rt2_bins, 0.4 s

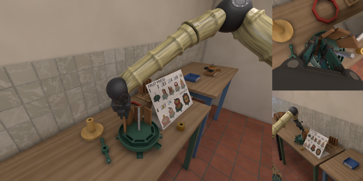R 755 142 175, 40 -31 -86, -61 -79 0, 11. Base. Camera 301 409 575, 71 -54 -45, -62 -78 -2

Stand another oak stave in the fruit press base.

0 128 128 120 128 128 128 255 128 128 128
